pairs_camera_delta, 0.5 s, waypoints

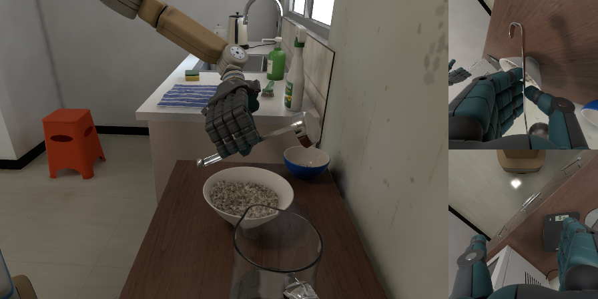R -212 179 134, -1 89 45, 75 -29 60, 156, tips 0 -96 181, 43 93 184, 14 93 184, -14 93 184, -43 93 184. L 38 -13 738, 6 87 -49, 63 35 70, 0, tips 0 16 179, 43 -8 182, 14 -8 182, -14 -8 182, -43 -8 182. Camera 1274, 1 -89 -45

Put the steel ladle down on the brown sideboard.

R: position x=+0 y=+0 z=+0 | L: position x=-75 y=+35 z=-88 rotation rx=+19.7 ry=+25.7 rz=+5.9 thumb thumb_x=+0 thumb_y=-17 thumb_z=-7 index index_x=+0 index_y=+6 index_z=-3 middle middle_x=+0 middle_y=+5 middle_z=-2 ring ring_x=+0 ring_y=+6 ring_z=-3 little little_x=+0 little_y=+8 little_z=-4
